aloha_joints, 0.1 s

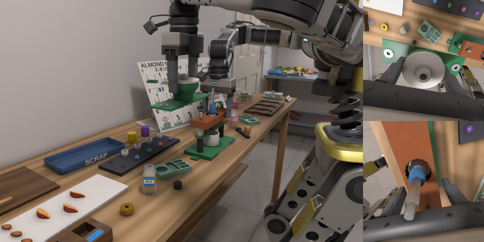R joints 94 15 -101 105 -89 80 15, 364 1 937, 0 0 -100, 96 -28 -1, 76. L joints 115 60 -101 108 -75 97 32, 408 270 1076, 0 0 -100, -27 -96 0, 76. Torso joints 426. Base. Camera 231 891 1193, 27 -91 -31, -96 -28 0
[2.004, 1.040, -1.754, 1.885, -1.307, 1.689, 0.565, 0.69, 1.639, 0.268, -1.756, 1.836, -1.545, 1.391, 0.269, 0.69, 0.426, 0.000, 0.000, 0.000]

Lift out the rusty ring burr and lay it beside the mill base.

[2.005, 1.039, -1.754, 1.885, -1.306, 1.691, 0.565, 0.60, 1.640, 0.269, -1.756, 1.836, -1.545, 1.391, 0.270, 0.33, 0.426, 0.000, 0.000, 0.000]
